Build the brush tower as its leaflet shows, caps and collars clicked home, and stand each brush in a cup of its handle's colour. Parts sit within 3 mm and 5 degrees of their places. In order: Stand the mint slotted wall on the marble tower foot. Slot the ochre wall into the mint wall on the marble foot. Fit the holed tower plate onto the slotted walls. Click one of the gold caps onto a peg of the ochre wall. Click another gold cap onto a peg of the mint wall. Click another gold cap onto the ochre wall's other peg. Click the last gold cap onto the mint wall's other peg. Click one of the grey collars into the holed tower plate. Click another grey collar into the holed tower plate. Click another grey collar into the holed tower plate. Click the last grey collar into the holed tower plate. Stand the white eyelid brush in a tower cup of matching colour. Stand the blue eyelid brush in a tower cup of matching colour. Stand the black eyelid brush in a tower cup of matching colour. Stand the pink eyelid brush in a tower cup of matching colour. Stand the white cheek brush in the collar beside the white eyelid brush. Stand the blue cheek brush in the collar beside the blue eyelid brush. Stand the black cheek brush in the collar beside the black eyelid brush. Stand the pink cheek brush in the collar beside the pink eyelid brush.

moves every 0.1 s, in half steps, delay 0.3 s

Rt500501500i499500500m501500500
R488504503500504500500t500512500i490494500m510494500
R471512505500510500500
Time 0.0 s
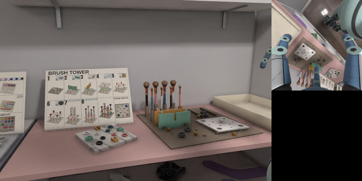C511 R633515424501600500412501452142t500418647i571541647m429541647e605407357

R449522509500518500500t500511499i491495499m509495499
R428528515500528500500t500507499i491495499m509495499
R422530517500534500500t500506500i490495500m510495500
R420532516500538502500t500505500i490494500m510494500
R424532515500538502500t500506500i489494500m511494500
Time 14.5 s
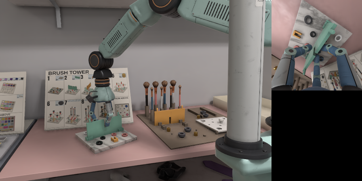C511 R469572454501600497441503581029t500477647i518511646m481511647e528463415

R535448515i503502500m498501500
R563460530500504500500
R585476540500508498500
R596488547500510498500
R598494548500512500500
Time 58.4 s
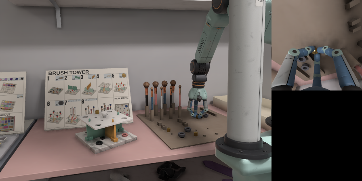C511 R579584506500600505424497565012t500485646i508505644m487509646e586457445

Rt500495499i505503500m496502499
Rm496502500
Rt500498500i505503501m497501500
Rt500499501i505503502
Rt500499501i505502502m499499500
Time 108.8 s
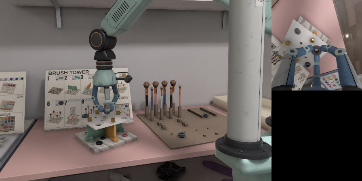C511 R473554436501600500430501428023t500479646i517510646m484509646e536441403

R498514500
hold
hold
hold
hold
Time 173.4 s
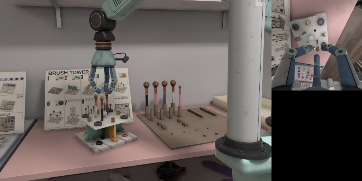C511 R472537446498600500493500400027t500478646i519511647m482511646e540439404

R586500565500528498500
R586502565500530498500
R584502564500532498500
R586504565500532498500
R586506565500532498500
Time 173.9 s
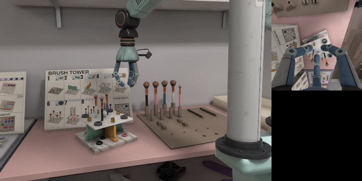C511 R496534464498600500468499405027t500478646i519511647m482511646e552433410

R584504566500532498500
R584504564500532498500
R586504565500532498500
R586506565500532498500
R584506564502530498500
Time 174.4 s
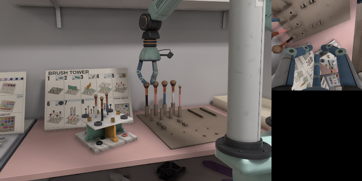C511 R520535482499600499441499419027t500478646i519511647m482511646e562433417

R584506564502528498500
R584506562500526500500
R580508562500522500500
R569510553500518498500
R554510541502514498500
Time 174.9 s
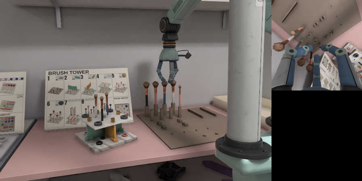C511 R544536499499600500420499440027t500478646i519511647m482511646e572436426

R536512528502508498500
R521512514
R510508505500502500500
R502502502
hold
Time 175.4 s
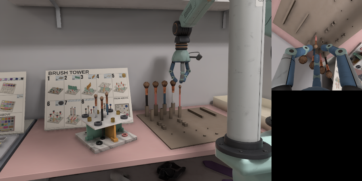C511 R559539511500600500413500451027t500478646i519511647m482511646e579442434

hold
hold
R498516500
R496532502
R494544501
R496548500t500504500i496497500m504498500
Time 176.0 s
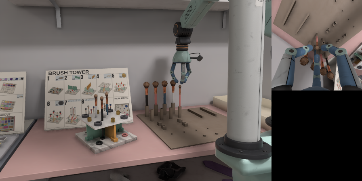C511 R560540511500600500413500452027t500478646i519511647m482511646e579443435

R498538500
R500526500i495497500m504498500
R500512500t500504501i495497500m504497500
Ri495497500m504497500
Rt500504500i495497500m504497500
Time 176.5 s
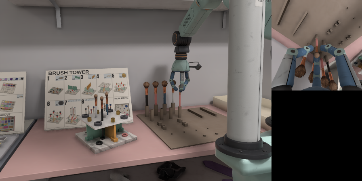C511 R559551512500600500413500451021t500482646i516509647m484509646e578448438

Rt500506500i495497500m504498500
Ri495497500m504498500
Rt500505500i495497500m504498500
R500498500t500501499i498499498m501499499
R500484500t500505497i493496495m506496496
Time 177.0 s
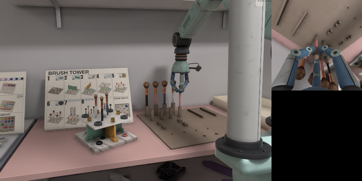C511 R559552512500600500413500451008t500488647i509505647m490506647e578448438

R500466502t500509495i488493492m511493493
R500450500t500512494i485492491m514492492
R500446500i486492491
R498446500t500509495i489493493m511494493
R492450495500498500500t500507497i491494495m509495495
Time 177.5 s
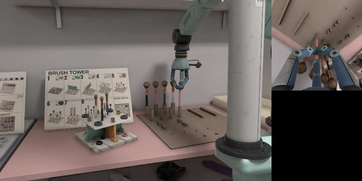C511 R559547512500600500413500451004t500489647i508504646m491505646e578446437

R476462482500494500500
R455476466500492500500
R434482451500488500500t500508496
R423484440498482500500
R418486436498480500500
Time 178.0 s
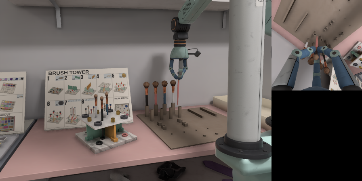C511 R555534509500600501414500449004t500489647i508504647m491505646e578440432

R416488436500478500500
R416490434500476500500
R418490436498476502500
R416490436498476502500
R416490436500476502500t500509495i489493493m510494494
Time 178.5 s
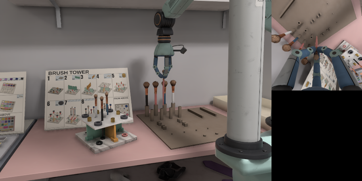C511 R533530492500600501425501434004t500489647i508504647m491505646e570433422

R414492433500476502500t500508496i491494494m509495495
R414492433498476502500
R416492436498476500500i490494494m509494494
R418492438500478500500
R418494436500480502500i491494494m508494495
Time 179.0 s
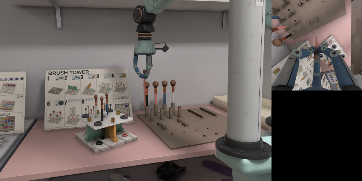C511 R510528474499600500442500419004t500489646i508504647m491505646e561430414

R422494438500482502500
R433498447498484502500
R448502459498488502500i491494495m509495495
R464506472
R479510484500498500500
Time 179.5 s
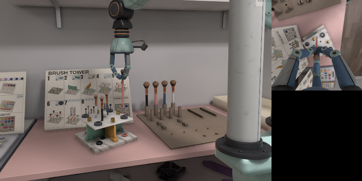C511 R487526457499600500459500409004t500489646i508504646m491505646e551432407

R493508493
hold
hold
hold
hold
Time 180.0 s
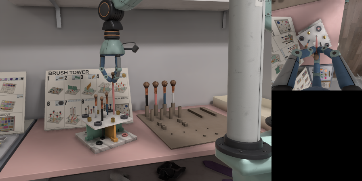C511 R480528452499600500463499407004t500489646i508504647m491505646e546434405

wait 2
R496510500502500500500
R492520499502500498500
R492526499502500498500
R496528500
R502538498
R502548500
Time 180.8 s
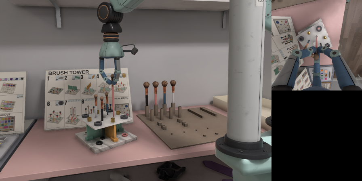C511 R479530452500600501463500407004t500489646i508504647m491505646e545435405

R502552500
R502550500500500502500
R502542500
R500530500
R500522500
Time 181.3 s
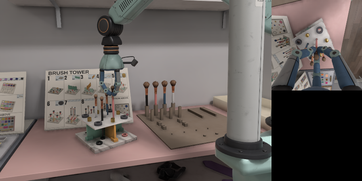C511 R479542451500600501463501407004t500489646i508504647m491505646e542439407

R500518500
hold
R500502500
hold
hold
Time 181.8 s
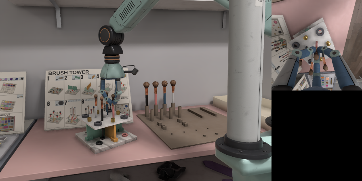C511 R479550452499600501463500407004t500489646i508504647m491505646e540442409

Rt500504498i495497497m504497497
Rt500499500i499500500m501500500
Rt500498500i502501500m498501500
Rt500496500i504502500m497502500
Rt500492500i509505500m493504500
Ri508505500m493504500
Rt500496500i506503500m495503500
Ri502501500
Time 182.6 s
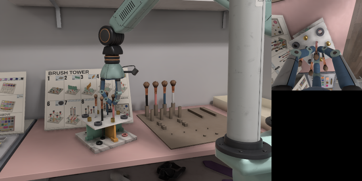C511 R479550452499600501463500407008t500487647i510505647m489506646e540442409

hold
hold
R500482500
R500462500t500494500i505503500m495503501
R502450500t500490500i509505500m491505501
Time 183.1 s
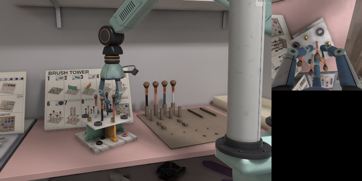C511 R479550452499600501463500407023t500480647i517510647m483510646e540442409

R506450505m492504500
R520458522500504500500
R538476540500506500500
R555486560502510500500
R566492571502514500500
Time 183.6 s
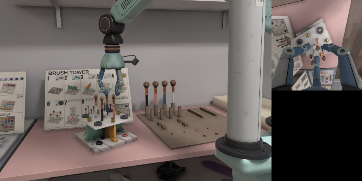C511 R480539452499600501462500407040t500471647i524514647m476514647e543438407

R571492575504518502500
R571494575504520502500
R573494575504520502500
R571496575504522502500
R571494575504522502500
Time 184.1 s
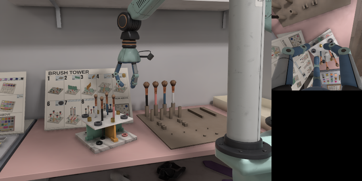C511 R497535470497600503451501413043t500471647i526515647m474514646e552435412

R571494575504522502500
R571494573504524502500
R571496575504524502500
R571494575504522502500
R571494575504522502500
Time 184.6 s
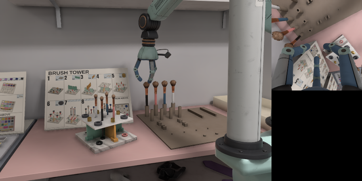C511 R515534489496600506435502424043t500471647i526515647m474514646e562435420

R573494575504522504500
R571494575504520504500
R571496573502518502500
R568498569502516502500
R557500560502512502500
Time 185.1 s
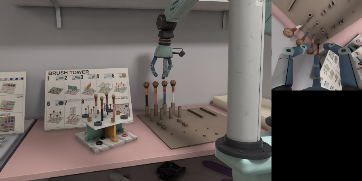C511 R537532512494599510419501441043t500471647i526515647m474514646e570440429

R544504546502508502500
R529510531502504500500
R515514515
R505510507
hold
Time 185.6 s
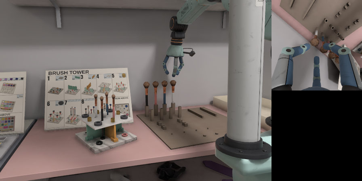C511 R553532528493599512413499451043t500471647i526515647m474514646e577449439

hold
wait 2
R498516500
R498534500
R498550502
R498558502
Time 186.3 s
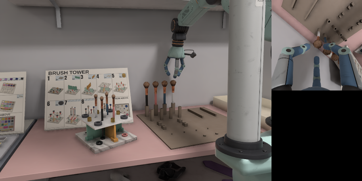C511 R554534529493599512413500451043t500471647i526515647m474514646e578451440

R498560502
R500552500t500505500i495497500m504498500
R500538500
R500524500t500505500i495497500m504498500
R500512500t500505500i495497500m504498500
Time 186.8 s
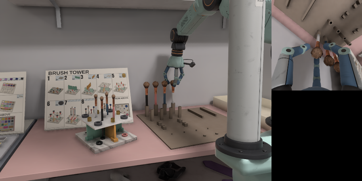C511 R553547530493599512413500451043t500471647i526515647m474514646e577456443

Rt500505500i495497500m504498500
Rt500505500i495497500m504498500
Rt500505500i495497500m504498500
Rt500505500i495497500m504498500
Rt500505500i495497500m504498500
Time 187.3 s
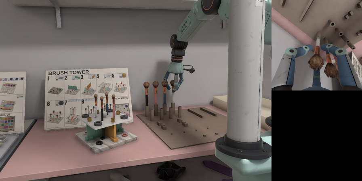C511 R553553530493599512413500451028t500478647i519511647m480512646e577459444

Rt500505500i495497500m504498500
Rt500505500i494497499m504497500
Rt500501500i498499499m504497500
Rt500504497i494496496m505497497
Rt500508495i489493493m510494494
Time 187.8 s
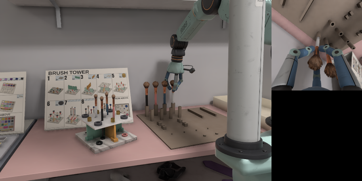C511 R553553530493599512413500451015t500486647i512507647m485509647e577459444

Rt500510495i487493492m512494493
Rt500508496i490495494m509495495
Ri490495495
hold
Rt500507497
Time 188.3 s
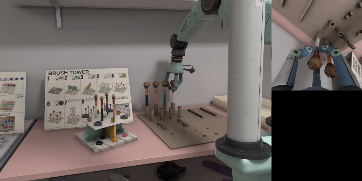C511 R553553530493599512413500451011t500487646i511506646m487508646e577459444

hold
R500498500
R500482500
R500464500
R500450500
R498444500
R498446498
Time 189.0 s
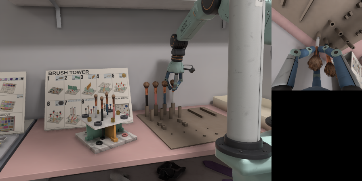C511 R553552529493599512413500451011t500487646i511506647m487508646e577458444

R499448492
R495456469500498500500
R489462445500494500500
R488468420500492500500
R485470404498488498500
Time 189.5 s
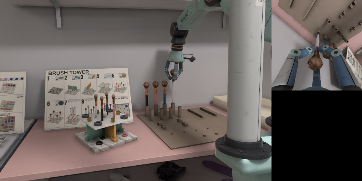C511 R553538529493599512413500451011t500487646i511506647m487508646e577452440

R482472398498486498500t500509496i489493494m511494494
R480474398498486500500t500510495i487492492m512493493
R471472401496484500500t500511495m513493493
R457470407496482498500
R437468424496482498500
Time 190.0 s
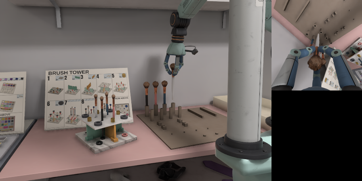C511 R549529507493599512417501444011t500487646i511506647m487508646e578432424

R419466442498482500500t500510495
R408466457498480500500
R403466465498480500500
R403468467498482500500
R403468467498480502500t500509496i488493494m510493494
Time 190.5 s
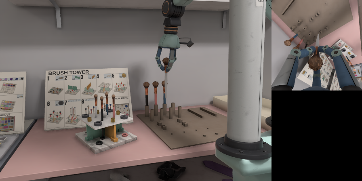C511 R535520484492599510428501431011t500487646i511506647m487508646e576421408

R403468467498480502500t500510495i487492493m512492493
R403466467498482500500i486492492
R401468466498482500500t500509495i488493493m511493494
R401468466498482502500t500510495i487493492m512493493
R403468467500484502500t500509495i489493493m511493494
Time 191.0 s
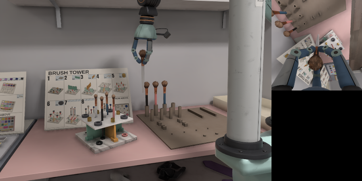C511 R508511474491599507442501419011t500487646i511506647m487508646e566423406

R405468467500484502500t500508496i490494494m509494495
R405468467500484502500t500507497i491495495
R405470469500486502500t500508496i489494494m510494494
R412480471500490502500t500510495i488493493m511493493
R426496475500494500500t500511495i487492492m513493493
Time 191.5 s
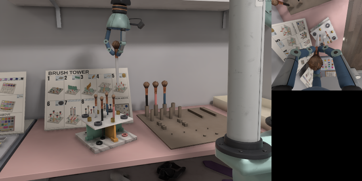C511 R481502465490599505456500410011t500487646i511506647m487508646e552430406

R438526478
R451558483t500509496i489494494m510494495
R469582491t500508496i490494494m509494495
R480594494t500507497i491495495m508494496
R492586497t500508496i489494494m510494495
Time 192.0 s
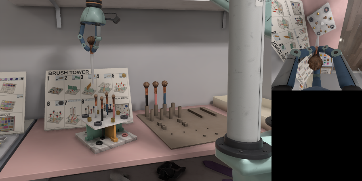C511 R458500457490599504463500407011t500487646i511505647m487508646e536444407

R498570500500500502500t500510495i488493493m511493494
R502548502i487492492m513492493
R502532500t500511495
R500516500t500507496i491494495m509495495
hold
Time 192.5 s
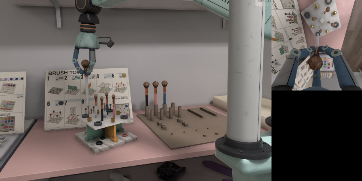C511 R453522456490599504463500407011t500487646i511506647m487508646e532449407

hold
hold
hold
hold
hold
